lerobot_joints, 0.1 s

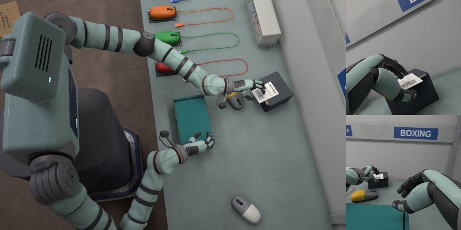R joints 27 42 -31 126 23 -64 109, 513 -107 142, 41 64 -64, 91 -30 29, 16, tips 12 24 105, 18 53 105, 4 53 105. L joints 68 18 -61 49 -16 -42 131, 756 39 86, 66 -30 -69, -75 -25 -61, 37, tips 13 -15 104, 18 -64 105, 4 -64 105. Torso joints 232. Base. Camera 362 -393 1182, 5 34 -94, 99 -14 0
{"right_j1.pos": 27.1, "right_j2.pos": 41.8, "right_j3.pos": -30.8, "right_j4.pos": 126.4, "right_j5.pos": 23.5, "right_j6.pos": -63.9, "right_j7.pos": 109.2, "right_grip.pos": 20, "right_thumb_x.pos": 12.3, "right_thumb_y.pos": 24.4, "right_thumb_z.pos": 104.7, "right_index_x.pos": 17.7, "right_index_y.pos": 53.4, "right_index_z.pos": 105.1, "right_middle_x.pos": 3.9, "right_middle_y.pos": 53.2, "right_middle_z.pos": 104.7, "left_j1.pos": 68.4, "left_j2.pos": 18.1, "left_j3.pos": -61.4, "left_j4.pos": 49.0, "left_j5.pos": -15.7, "left_j6.pos": -41.5, "left_j7.pos": 130.8, "left_grip.pos": 45, "left_thumb_x.pos": 12.7, "left_thumb_y.pos": -14.7, "left_thumb_z.pos": 104.2, "left_index_x.pos": 17.8, "left_index_y.pos": -63.7, "left_index_z.pos": 105.0, "left_middle_x.pos": 3.7, "left_middle_y.pos": -64.1, "left_middle_z.pos": 105.0, "t1.pos": 231.8, "forward.pos": 0.0, "left.pos": 0.0, "turn_left.pos": 0.0}

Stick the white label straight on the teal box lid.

{"right_j1.pos": 27.1, "right_j2.pos": 41.8, "right_j3.pos": -30.8, "right_j4.pos": 126.4, "right_j5.pos": 23.5, "right_j6.pos": -63.8, "right_j7.pos": 109.2, "right_grip.pos": 20, "right_thumb_x.pos": 12.0, "right_thumb_y.pos": 24.0, "right_thumb_z.pos": 104.6, "right_index_x.pos": 17.6, "right_index_y.pos": 53.2, "right_index_z.pos": 105.2, "right_middle_x.pos": 3.9, "right_middle_y.pos": 52.9, "right_middle_z.pos": 105.1, "left_j1.pos": 70.5, "left_j2.pos": 15.0, "left_j3.pos": -61.9, "left_j4.pos": 39.7, "left_j5.pos": -20.8, "left_j6.pos": -35.9, "left_j7.pos": 134.3, "left_grip.pos": 46, "left_thumb_x.pos": 12.8, "left_thumb_y.pos": -14.6, "left_thumb_z.pos": 104.2, "left_index_x.pos": 17.9, "left_index_y.pos": -63.8, "left_index_z.pos": 105.1, "left_middle_x.pos": 3.3, "left_middle_y.pos": -64.6, "left_middle_z.pos": 105.4, "t1.pos": 231.9, "forward.pos": 0.0, "left.pos": 0.1, "turn_left.pos": 0.0}
